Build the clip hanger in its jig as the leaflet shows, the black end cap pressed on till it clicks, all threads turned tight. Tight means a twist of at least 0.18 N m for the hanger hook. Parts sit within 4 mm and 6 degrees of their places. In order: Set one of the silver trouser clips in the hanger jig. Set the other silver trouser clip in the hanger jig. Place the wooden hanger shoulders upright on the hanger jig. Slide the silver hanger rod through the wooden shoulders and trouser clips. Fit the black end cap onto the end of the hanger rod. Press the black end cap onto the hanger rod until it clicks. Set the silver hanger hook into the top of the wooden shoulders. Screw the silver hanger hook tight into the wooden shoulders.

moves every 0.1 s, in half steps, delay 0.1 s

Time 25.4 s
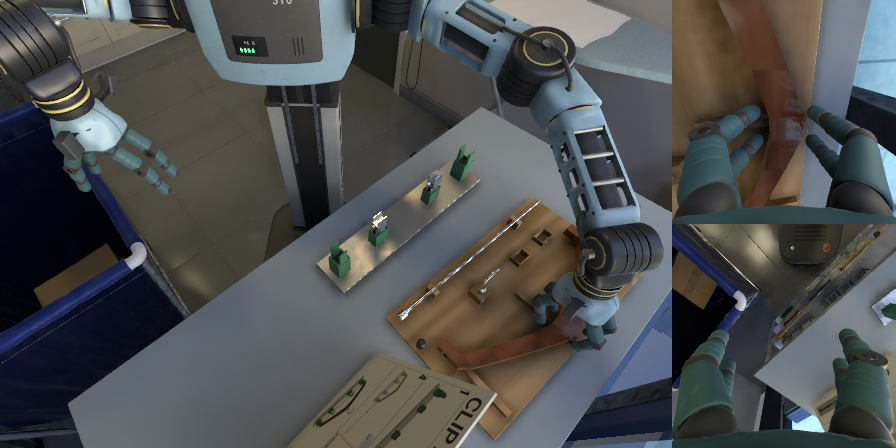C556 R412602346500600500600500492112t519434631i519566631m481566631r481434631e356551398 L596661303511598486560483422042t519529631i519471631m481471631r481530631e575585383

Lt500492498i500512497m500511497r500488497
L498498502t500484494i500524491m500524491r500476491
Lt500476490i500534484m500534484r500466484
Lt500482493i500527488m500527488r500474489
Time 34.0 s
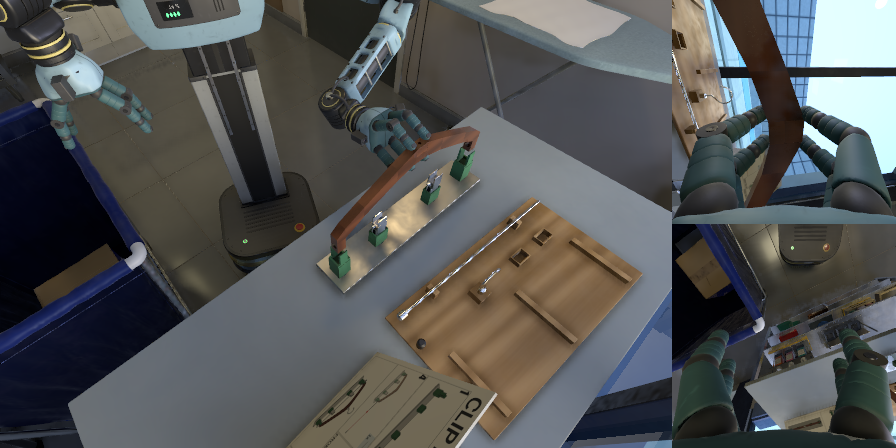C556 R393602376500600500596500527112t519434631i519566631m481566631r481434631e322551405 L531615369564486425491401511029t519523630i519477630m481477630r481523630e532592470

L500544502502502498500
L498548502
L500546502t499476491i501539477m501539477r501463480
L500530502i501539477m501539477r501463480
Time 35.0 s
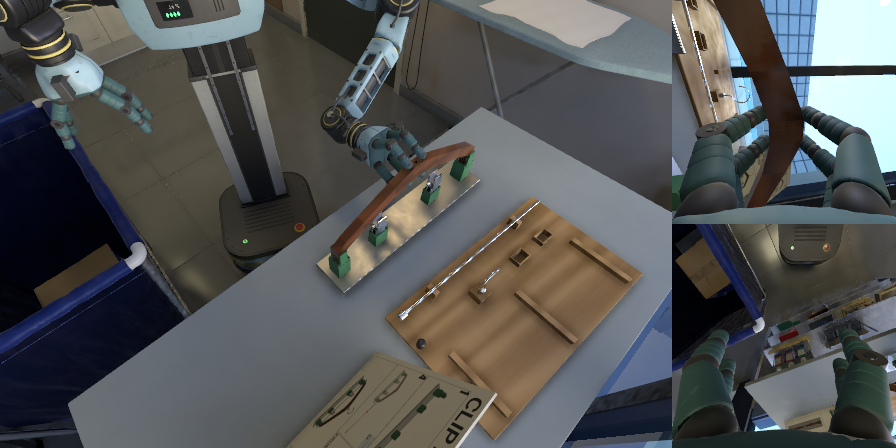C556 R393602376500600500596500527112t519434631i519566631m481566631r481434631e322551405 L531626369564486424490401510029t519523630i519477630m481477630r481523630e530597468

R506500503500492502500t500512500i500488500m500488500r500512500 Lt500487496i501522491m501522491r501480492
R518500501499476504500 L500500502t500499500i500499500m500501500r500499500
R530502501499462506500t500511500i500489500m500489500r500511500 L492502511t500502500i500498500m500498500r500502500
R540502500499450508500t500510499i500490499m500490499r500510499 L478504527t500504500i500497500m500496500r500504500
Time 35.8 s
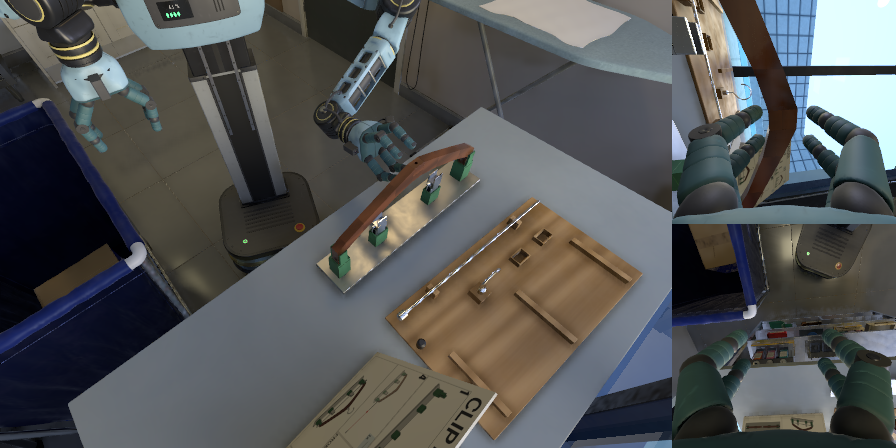C556 R402603375494600498579506561074t519456631i519546631m481546631r481454631e332550400 L526627375564486424490401510049t519533630i519468631m481468631r481532630e531597471

R546502501499442510500t500512500i500489500m500489500r500511500 L465438545500512500500t500500501r500501501
R546502501499442508500t500505500i500489500m500489500r500511500 L483450534502532502500r500500501
R546502501499440508500t500505500i500495500m500495500r500505500 L498470524504550503500
R546502503497440508500i500495500m500495500r500505500e552494494 L505480521506558503500
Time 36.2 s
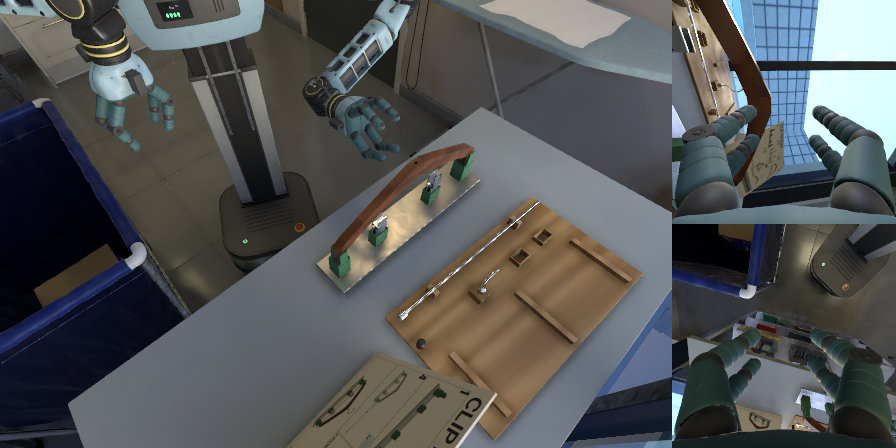C556 R412603375489599494548511587047t519469631i519532632m481532632r481468632e344550397 L519617384555487418493401510057t519537631i519464631m481463631r481537631e536590483

R546502501497442510500t500506499i500493499m500493499r500507499 L505484519510558503500
R546502501497442508500t500501500i500499500m500499500r500501500 L505486519514556504500
R544504501499442508500i500499500m500499500r500501500 L504486517517554505500
R542502500499442508500i500501500m500501500r500499500 L504484517524552504500
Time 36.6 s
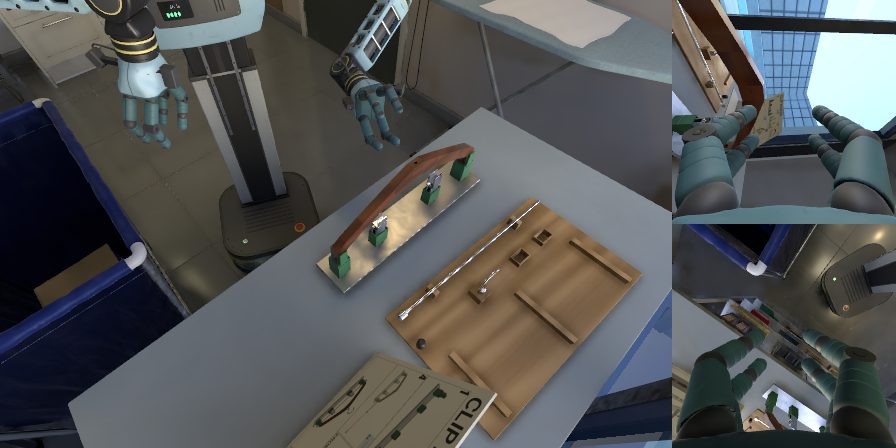C556 R420604375487598488513514598039t519472631i519528631m481528631r481472631e353549397 L520615386524493403498400506057t519537631i519463631m481463631r481537631e537581501

R538502502499448508500 L504486517528548502500
R530502501497458506500 L506484517535544499500
R520500501497470504500 L507486517539538498500
L508484515545532497500
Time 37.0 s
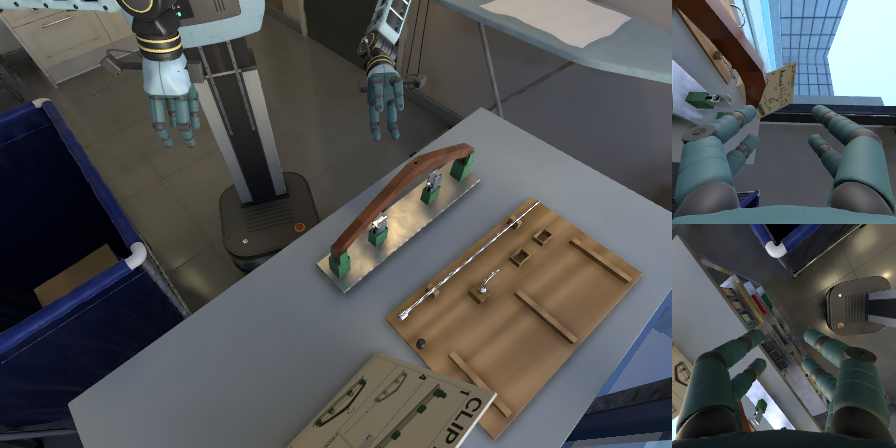C556 R427604375486598483482514597041t519471631i519529631m481529631r481471631e359550396 L520613389496511401499401489057t519537631i519463631m481463631r481537631e535575513

Re502500500 L504482515547528495500e494460513
R498500502 L500480514548528491500e498456498
L498482512548524489500e502464486
L498480512550520487500e505482479
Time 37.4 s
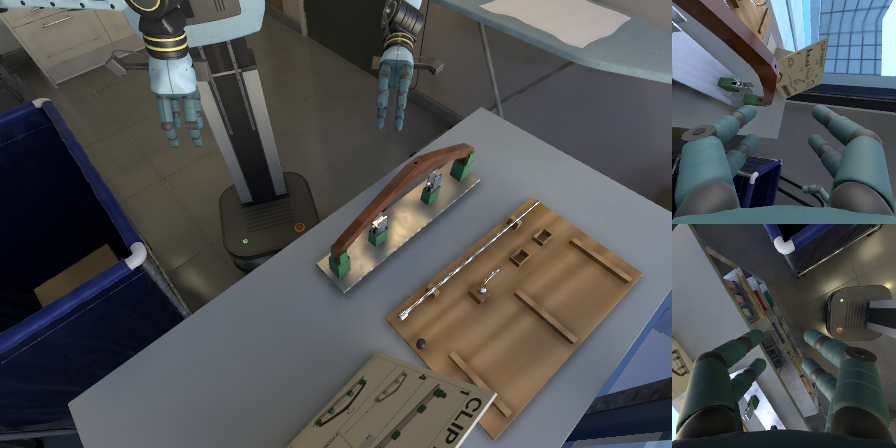C556 R428604375486597482478514596041t519471631i519529631m481529631r481471631e360550396 L521611391482535408493406466057t519537631i519463631m481463631r481537631e534570515

L500480512553510486500
L500480512553500486500
L500482512551486485500
L500482512550472489500
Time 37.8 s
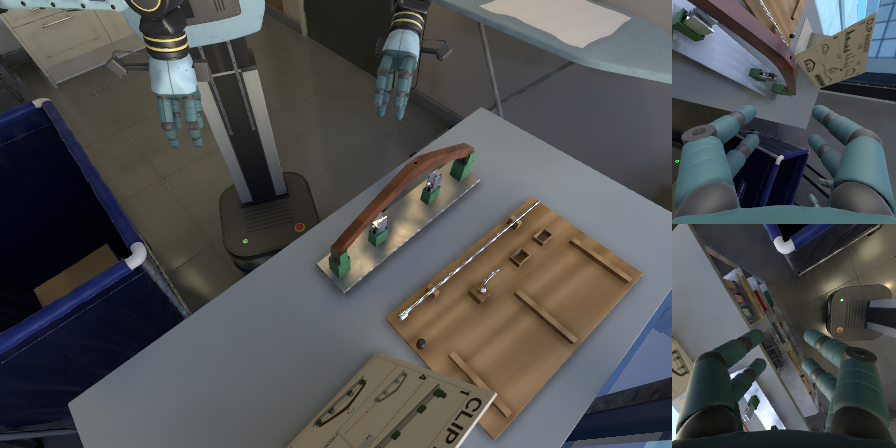C556 R428604375486597482478514596041t519471631i519529631m481529631r481471631e360550396 L521609393478563426482423439057t519537631i519463631m481463631r481537631e535569511

L500482512546454491500
L500484512541436496500
L499486510531430499500
L495488507520438499500
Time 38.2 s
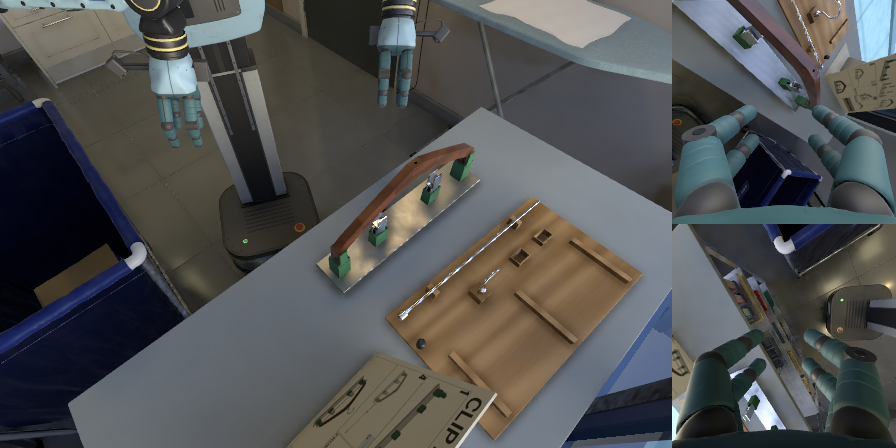C556 R428604375486597482478514596041t519471631i519529631m481529631r481471631e360550396 L522607396500584446502446416057t519537631i519463631m481463631r481537631e538579497

L493492505512456500500
hold
hold
hold
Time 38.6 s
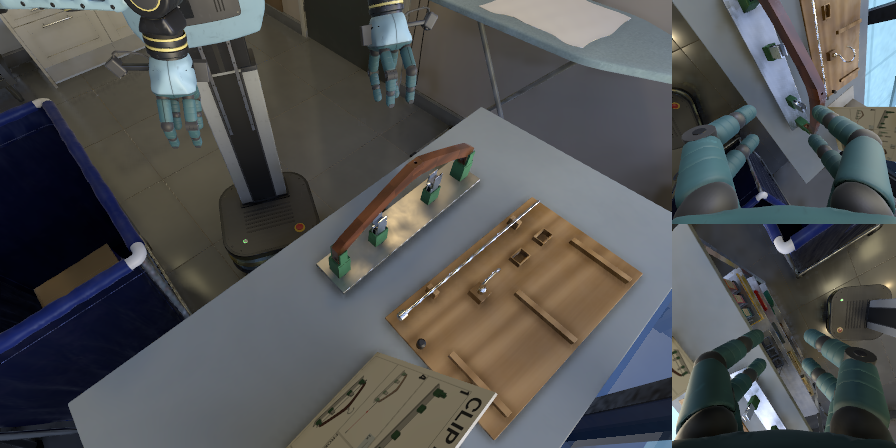C556 R428604375486597482478514596041t519471631i519529631m481529631r481471631e360550396 L522605397512588454523452415057t519537631i519463631m481463631r481537631e538582491

hold
hold
hold
R494498501
L496500501
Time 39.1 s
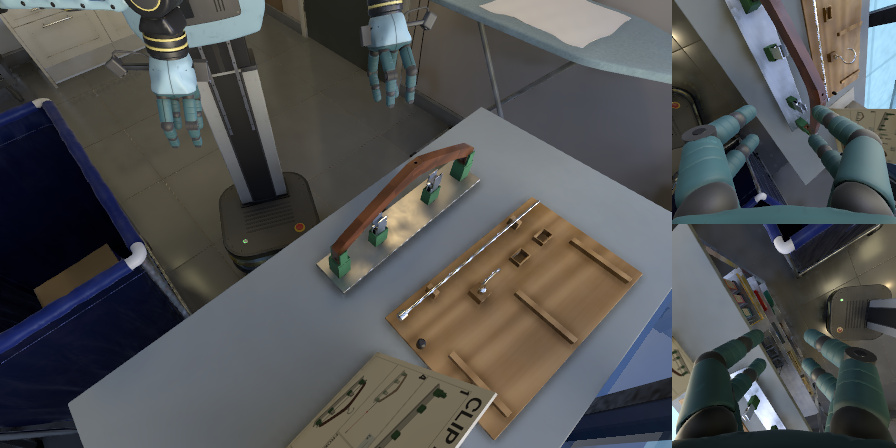C556 R428604375486597482478514596041t519471631i519529631m481529631r481471631e360550396 L522605397513588454523453415057t519537631i519463631m481463631r481537631e538583490

hold
hold
hold
B502500501
B507500506
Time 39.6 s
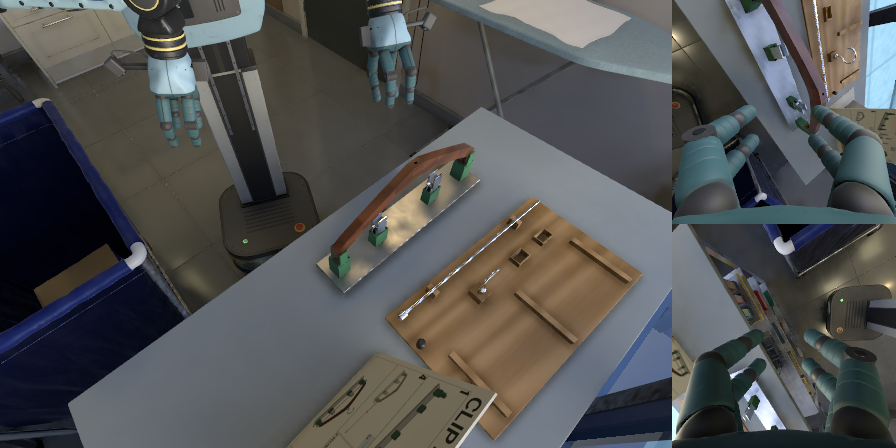C556 R428604375486597482478514596041t519471631i519529631m481529631r481471631e359550396 L522606397513588454523453415057t519537631i519463631m481463631r481537631e538583490

B515500512
B523499518
B530499523
B537500528
